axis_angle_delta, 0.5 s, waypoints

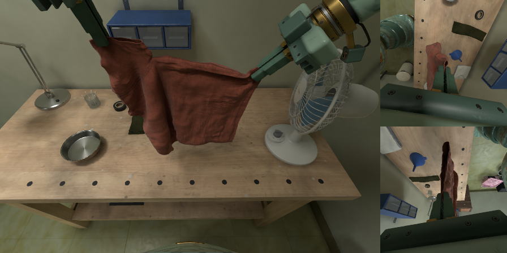R 430 -146 1286, 15 57 -81, -98 0 -18, 3. L 430 162 1362, 20 -10 -97, 98 0 20, 3. Base. Head 0 50. Camera 111 0 1489, 64 0 -77, 0 -100 0

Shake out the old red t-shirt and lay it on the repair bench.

right position: -0.1 0.0 0.1; rotation: -0.95 -0.30 0.05 0.1; gripper: 0.5
left position: -0.1 0.0 0.1; rotation: 0.65 -0.55 -0.52 0.1; gripper: 0.6
base: 0.0 0.0 0.0
